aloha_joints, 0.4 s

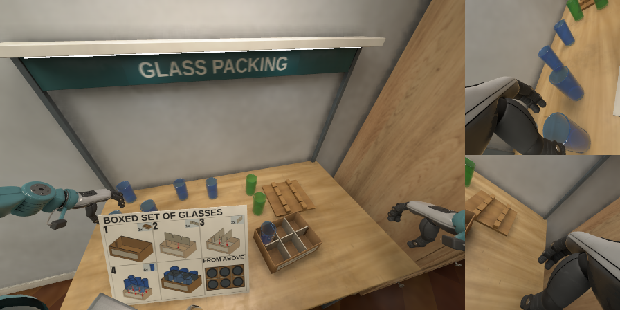R joints 65 77 -77 109 -118 46 -149, 466 -373 228, 0 0 -100, 98 17 0, 58, tips 15 10 124, 22 84 126, 4 83 125. L joints 64 98 -105 92 143 -18 -66, 311 560 133, 0 0 -100, -97 25 0, 64, tips 15 -7 124, 21 -87 126, 4 -86 125. Torso joints 465. Base. Camera 109 24 684, 75 22 -62, 28 -96 0
[1.119, 1.713, -1.839, 1.601, 2.490, -0.317, -1.152, 0.67, 0.015, -0.007, 0.124, 0.021, -0.087, 0.126, 0.004, -0.086, 0.125, 1.133, 1.345, -1.338, 1.905, -2.065, 0.806, -2.599, 0.61, 0.015, 0.010, 0.124, 0.022, 0.084, 0.126, 0.004, 0.083, 0.125, 0.465, 0.000, 0.000, 0.000]

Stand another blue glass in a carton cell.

[1.190, 1.666, -1.981, 1.561, 2.683, -0.262, -1.354, 0.59, 0.015, -0.012, 0.124, 0.021, -0.083, 0.126, 0.004, -0.081, 0.125, 1.133, 1.345, -1.338, 1.905, -2.065, 0.806, -2.599, 0.61, 0.015, 0.010, 0.124, 0.022, 0.084, 0.126, 0.004, 0.083, 0.125, 0.465, 0.000, 0.000, 0.000]
